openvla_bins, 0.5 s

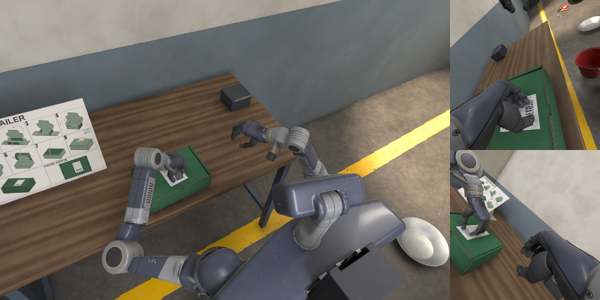R 50 -32 1180, -49 35 80, -70 -71 -12, 24, tips 15 27 124, 21 66 125, 4 66 125, -12 67 122, -28 69 109. L -186 100 1208, -9 65 75, -56 59 -58, 24, tips 17 -27 125, 21 -65 125, 4 -66 125, -13 -67 121, -28 -69 109. Base. Camera 1085, 9 -65 -75

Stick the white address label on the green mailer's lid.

133 124 129 127 129 126 64 128 128 128 128 128 128 128 128 128 128 128 128 128 128 128 104 99 150 128 128 128 64 127 128 128 128 128 128 128 128 128 128 128 128 128 128 128 128 128 128
